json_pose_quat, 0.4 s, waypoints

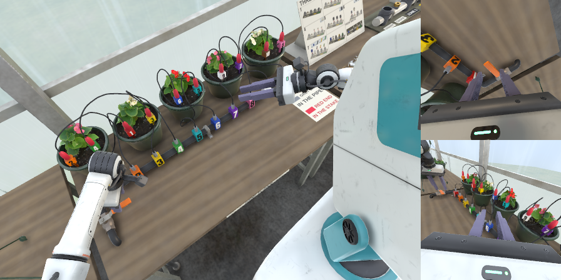R 549 -236 229, 72 61 -33, 65 -76 0, 30. L 578 302 106, 20 24 -95, -81 58 -2, 50. Base. Camera 133 165 813, 49 -28 -83, -63 -77 -12
{"right": {"position": [0.549, -0.236, 0.229], "rotation": [0.197, -0.767, -0.282, -0.542], "gripper": 0.030}, "left": {"position": [0.578, 0.302, 0.106], "rotation": [0.145, -0.452, 0.878, 0.063], "gripper": 0.050}, "base": [0.000, 0.000, 0.000]}

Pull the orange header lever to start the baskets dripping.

{"right": {"position": [0.547, -0.236, 0.224], "rotation": [0.197, -0.767, -0.283, -0.541]}, "left": {"position": [0.578, 0.307, 0.072], "rotation": [0.156, -0.441, 0.880, 0.078]}}
